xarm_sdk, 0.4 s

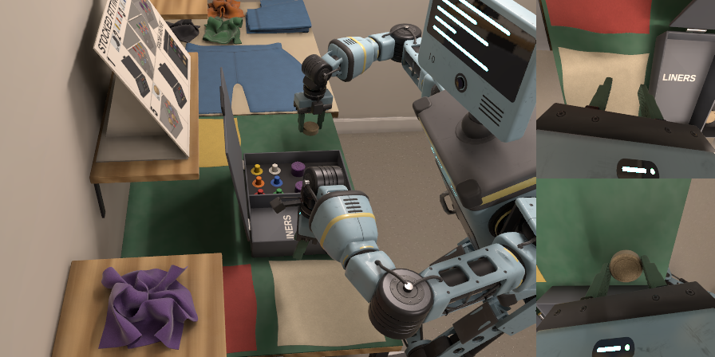R 384 -485 77, 1 -1 -100, -98 -20 -1, 53. L 506 62 141, 18 -3 -98, -19 -98 0, 46. Base. Camera 701 902 1126, -10 -73 -67, -99 10 3
right.set_servo_cartesian([383.5, -484.5, 76.7, -179.7, -0.4, -78.3])
right.set_gripper_position(406)
left.set_servo_cartesian([506.2, 62.2, 141.0, -179.8, -10.6, -10.7])
left.set_gripper_position(354)
base.move(0.0, 0.0, 0.0)

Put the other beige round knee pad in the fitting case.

right.set_servo_cartesian([374.1, -405.6, 96.7, -179.7, -0.4, -64.7])
right.set_gripper_position(361)
left.set_servo_cartesian([506.2, 62.3, 141.1, -179.9, -10.6, -10.7])
left.set_gripper_position(351)
base.move(0.0, 0.2, 0.0)
